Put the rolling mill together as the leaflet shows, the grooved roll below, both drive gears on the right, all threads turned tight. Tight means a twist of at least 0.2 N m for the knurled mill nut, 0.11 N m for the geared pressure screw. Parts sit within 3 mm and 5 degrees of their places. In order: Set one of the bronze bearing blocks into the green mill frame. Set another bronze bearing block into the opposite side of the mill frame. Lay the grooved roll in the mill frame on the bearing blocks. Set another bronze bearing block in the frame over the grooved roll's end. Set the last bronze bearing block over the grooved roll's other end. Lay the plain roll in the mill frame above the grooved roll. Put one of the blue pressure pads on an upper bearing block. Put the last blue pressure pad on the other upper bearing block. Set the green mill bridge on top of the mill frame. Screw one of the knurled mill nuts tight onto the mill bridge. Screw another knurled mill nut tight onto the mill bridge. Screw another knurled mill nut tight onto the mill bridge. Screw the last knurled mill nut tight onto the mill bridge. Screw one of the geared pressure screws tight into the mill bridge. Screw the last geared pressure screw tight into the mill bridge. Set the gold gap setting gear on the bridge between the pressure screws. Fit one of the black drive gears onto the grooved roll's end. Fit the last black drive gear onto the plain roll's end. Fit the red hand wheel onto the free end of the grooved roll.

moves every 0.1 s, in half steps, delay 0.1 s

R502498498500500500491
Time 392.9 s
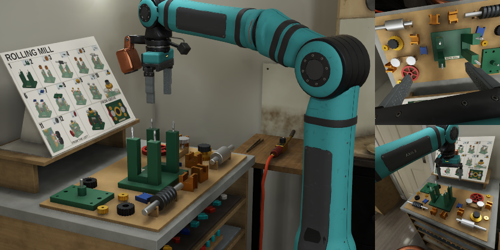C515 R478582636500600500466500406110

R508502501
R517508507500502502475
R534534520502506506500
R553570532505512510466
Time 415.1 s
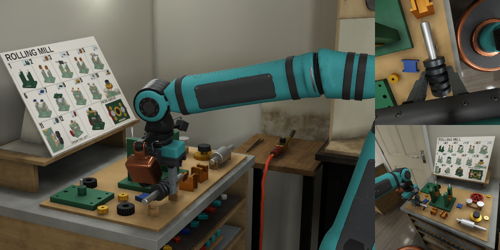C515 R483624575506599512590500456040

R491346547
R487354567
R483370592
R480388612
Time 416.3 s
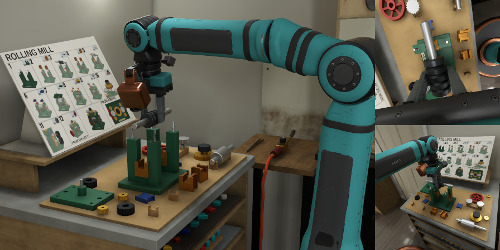C515 R474596619507599512590499456040

R500558498
R500552498
R502546498
R502536498
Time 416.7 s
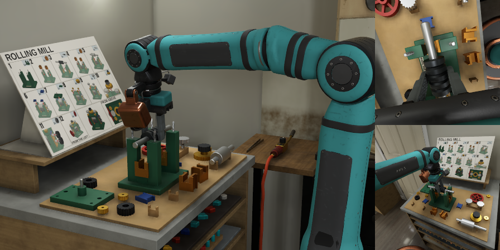C515 R474608620506599512590500456039

R502520498
R502506498
hold
hold
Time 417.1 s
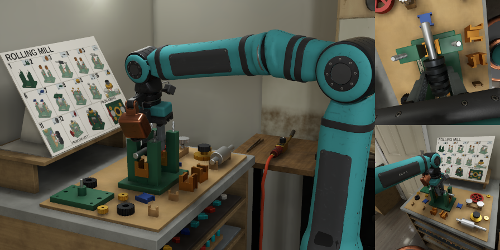C515 R474614620506599512590500456039

hold
hold
hold
hold
R502490496
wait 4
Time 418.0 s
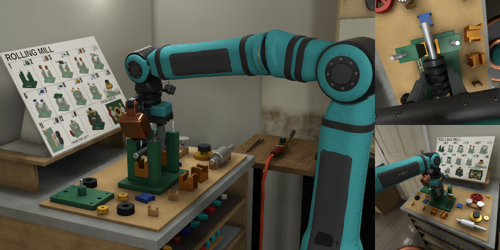C515 R474613620506599512590500456039

R502494500500500502500
R502498500498500502500
R502502500
R502504500
R500506498
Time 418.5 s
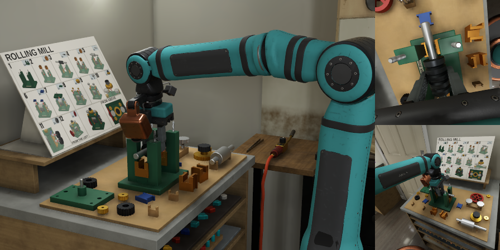C515 R474615620506599511590500456039

R502506498
R500506498
R502506498
R502506498
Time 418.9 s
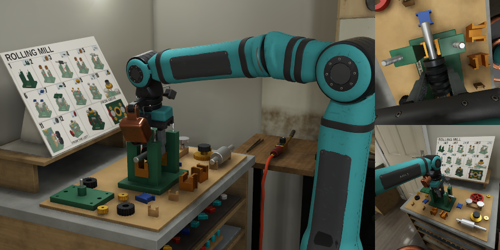C515 R474617620506599511590500456039

R502508498
R502506498
R502506498
R502506498
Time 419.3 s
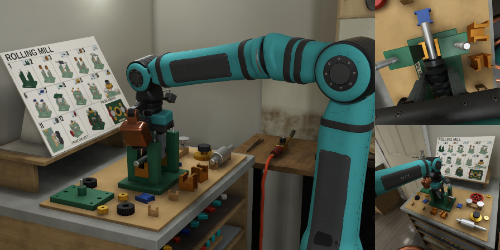C515 R474620620506599511590500456039

R502506498
R500506498
R500506498
R502504498
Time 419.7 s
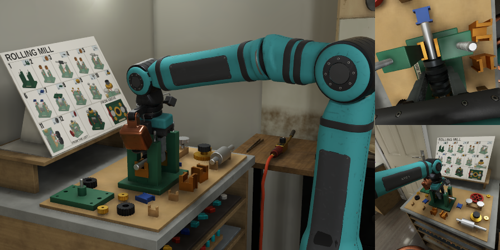C515 R474622620505599511590500456039

hold
R502498498
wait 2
R502492498
hold
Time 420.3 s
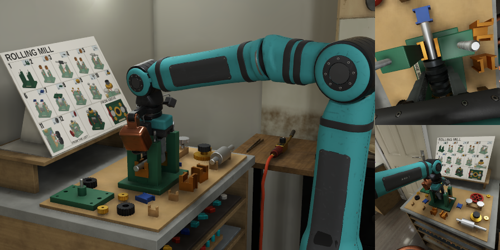C515 R474622620506599512590500456039

hold
hold
R502498498500500502512
hold
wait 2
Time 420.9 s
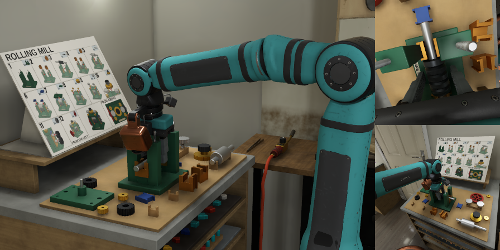C515 R474622620505599512590501456051

R500494500
R502480500
R502458500500500498500
R504430498
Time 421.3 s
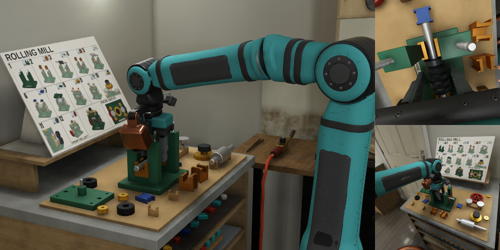C515 R474620620505599511590500456051

R512404499500500500497
R532382502500500500497
R561372506498500502500
R591378509492502505500
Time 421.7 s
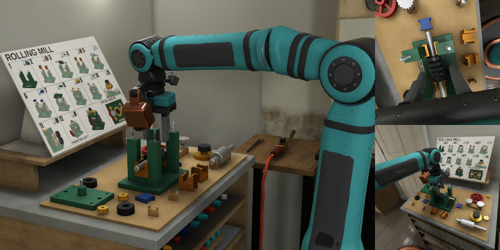C515 R477604620505599511590500456048

R611406510485504509500
R617460509477508514500
R605524504467510518497
R582588500460512523500
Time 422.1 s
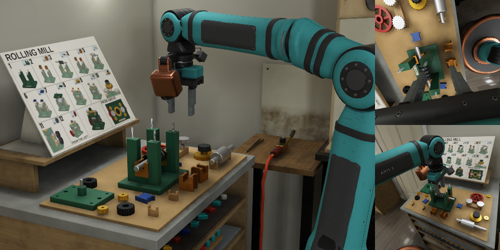C515 R495590622499600501588502453045

R556628496456512523500
R534644493457512521500
R518634493467510516500
R508602495481506509500
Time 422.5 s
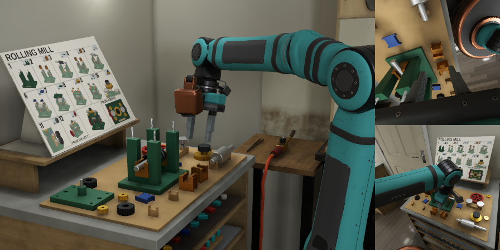C515 R505612621484596477585501447045

R504566496
R502532498
R502510498500500500500
hold
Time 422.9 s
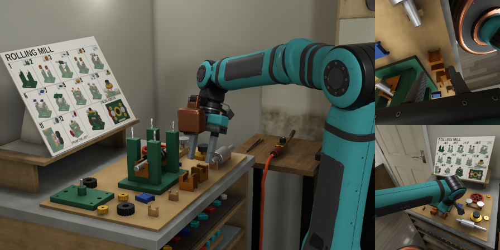C515 R505623621481594471584500445045

hold
R502508498
R502520498
R502536498
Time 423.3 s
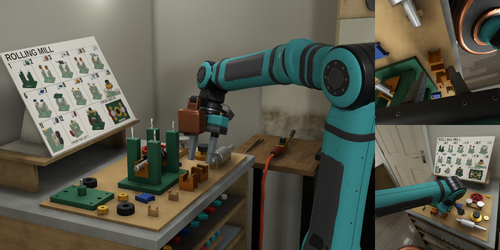C515 R505624621481594471584500445045

R500544498
R502538498
R502526498
R502512500
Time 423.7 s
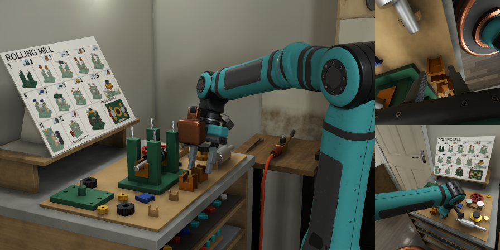C515 R505631621481594471584500445045

R500504500500500500460
R500500500500500500460
R502498498500500500460
R502498498500500500490
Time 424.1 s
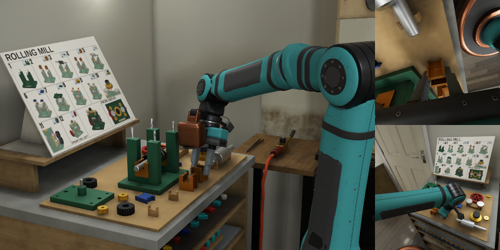C515 R505633621481594471584500445031

R502494498500500500490
R502482498500500500490
R502464498500502500500
R500438498502508498500
R498412500502518498500
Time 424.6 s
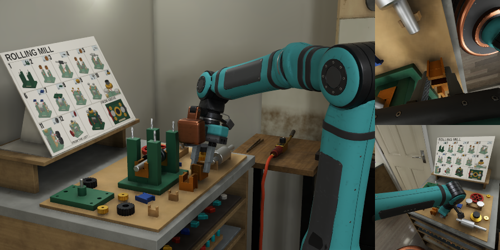C515 R505629621481594471583500445031

R494386504506542494500
R488366507507568491500
R479360512507590489500
R467360514508602493500
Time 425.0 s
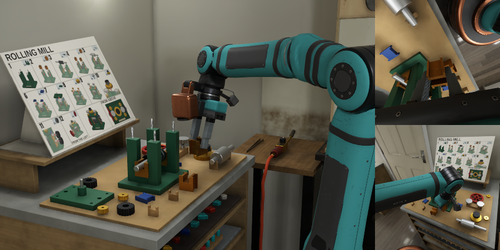C515 R504610622479596480565498424031

R453366520506608498500
R443376522506610504500
R428394525505604508500
R418422528503594512500
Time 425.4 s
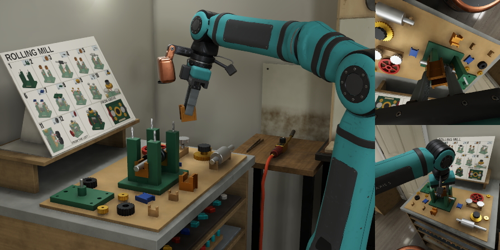C515 R495588626474596499506501400031

R418472528501578514500
R428524525501562514500
R451564516501540510500
R475578508500522506500
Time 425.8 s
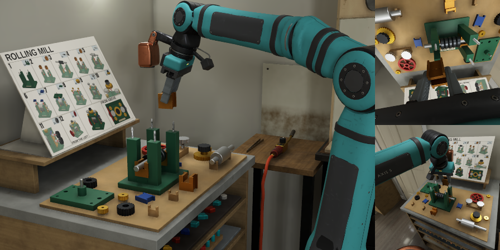C515 R481586631470594514459500409031

R492570501
R500554498
R502530498
hold
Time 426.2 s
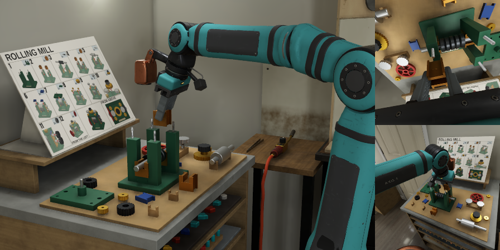C515 R479596632469594515456499410031

hold
hold
R502502498
R502508498
R502512498
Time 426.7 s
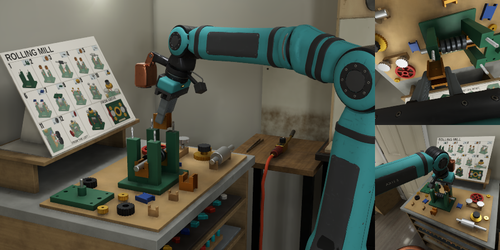C515 R480598632469594515456499410031

R502512498
R502508498
hold
R502498498502500500500
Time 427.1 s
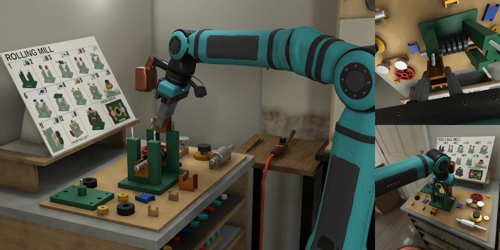C515 R479600632469594515456499410031

hold
hold
R502508498
R502524498
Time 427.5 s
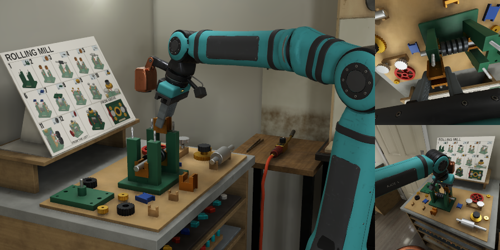C515 R479600631469594515456500410031

R502544498
R502554498
R502552498
R502538498
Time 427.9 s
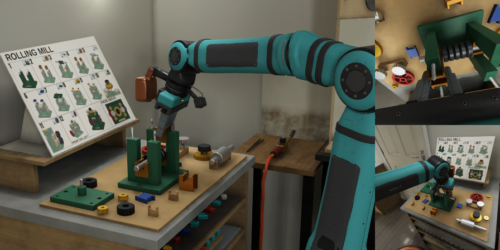C515 R479608631469594515456500410031

R502524500
R502512498
R502506498
R502500498
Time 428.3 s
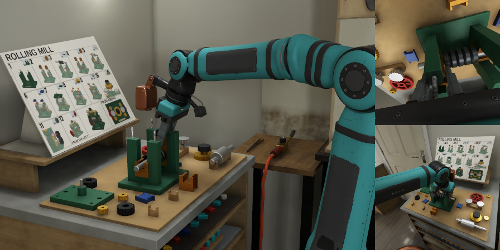C515 R479613631469594515456500410031

hold
hold
R502498500500500500510
hold
hold
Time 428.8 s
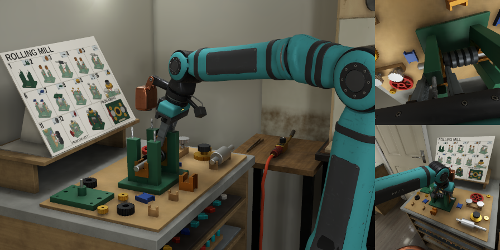C515 R480613631469594515456500410040

hold
R502490498
R502474498
R502450498
R502428498
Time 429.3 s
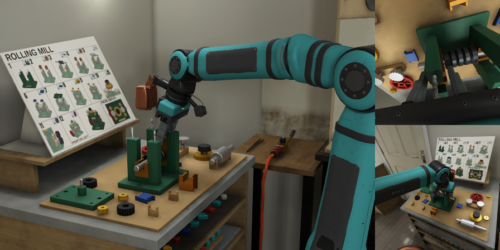C515 R480612632469594515456500410041

R502416496494516500500
R506416494484542501500
R511422485474572504500
R520430474468596504500
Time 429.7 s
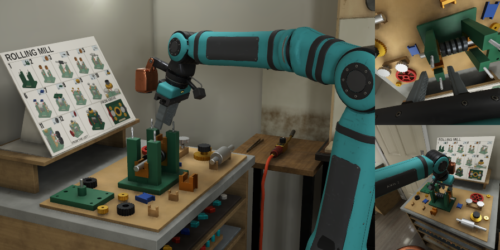C515 R480598631471595514444495418041

R529448460464610503503
R534472449464616503500
R536498447466618503500
R534516447468618500500
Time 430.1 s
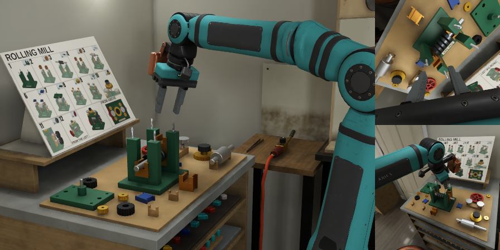C515 R484590625476596512409482462044

R532528451470618498500
R531534456472620498500
R529542460476620496500
R527544464478620496500
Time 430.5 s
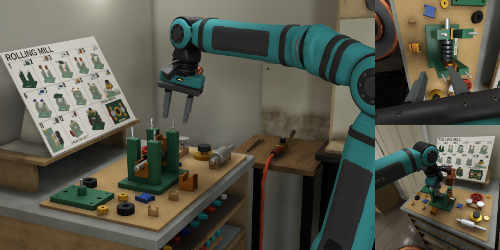C515 R489594617483598508408482534044

R524548466480620495500
R524552468481622493500
R522558470483622493500
R522564470485622491500
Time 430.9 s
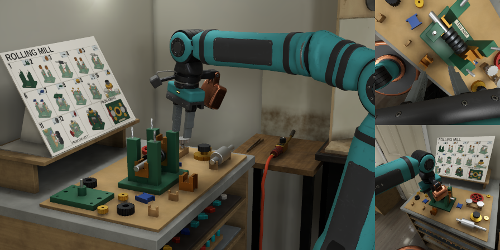C515 R493602611491599505454491589044

R518570475489614491500
R516578479491604491500
R513576485494578494500
R509564489496546496500
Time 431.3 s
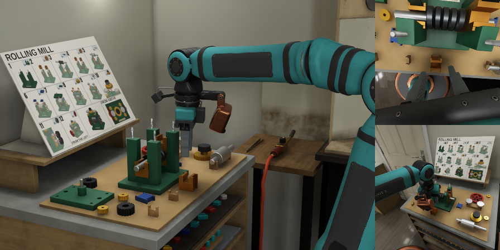C515 R496615607498600502522499598044

R506544494
hold
hold
hold
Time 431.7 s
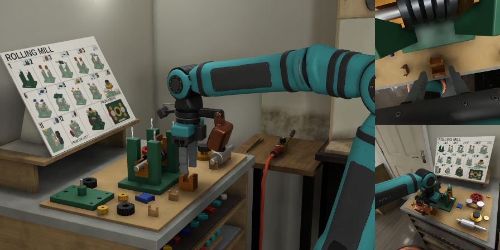C515 R498624605500600500541500591044

hold
R500510500
R502522500
R502538500
R502544500
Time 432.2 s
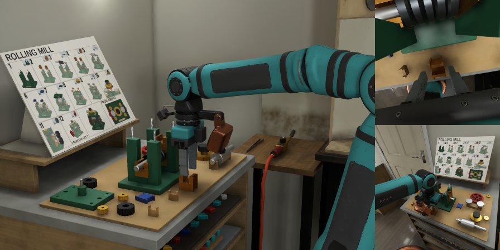C515 R497626605500600500541500591044

R502538498
R502526498
R502510498
R500504500500502500460
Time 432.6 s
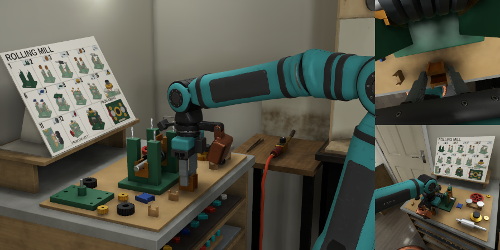C515 R498633605500600500541500591044

R500500500500502500460
R502498500500500500468
hold
R502496500
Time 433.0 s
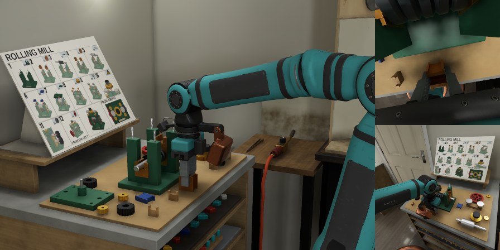C515 R497633605500600500542500591031

R502482500
R502462500502492502500
R500432498500466502500
R498410498500434500500
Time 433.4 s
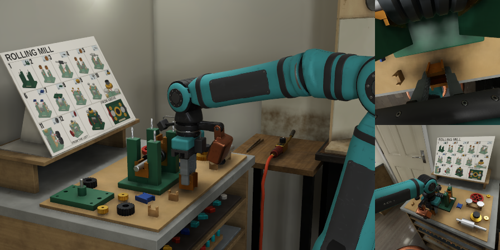C515 R498631605500600500540500591031

R492400501500404500500
R488402501500386500500
R484408501500378500500
R482414499500374500500
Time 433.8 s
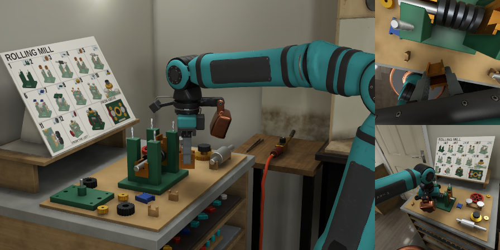C515 R496616605500600500492500600031

R480420501502374500500
R478424502500374502500
R474428502500374502500
R468430502500374502500
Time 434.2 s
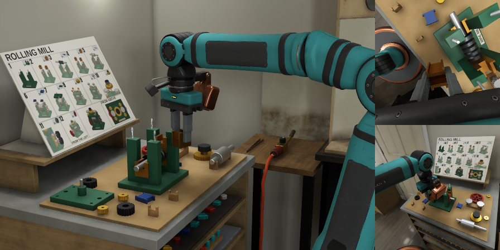C515 R493602606500600500426500567031

R464434501500374500500
R458436503500374500500
R450440504500374500500
R440448504500374502500
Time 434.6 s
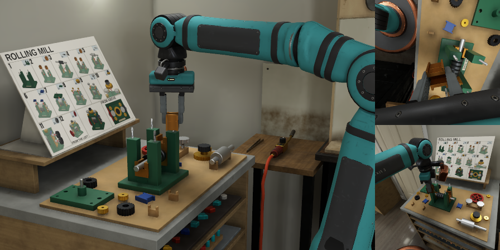C515 R486591606500600500400500497031

R428470505500376502500
R422498506500380500500
R434536505500402500500
R454564503500428500500
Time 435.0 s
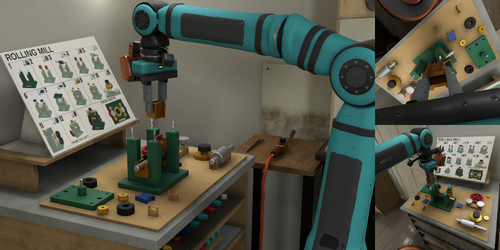C515 R475585608500600500429500430031

R478568500500460502500
R494558498
R500534498
hold
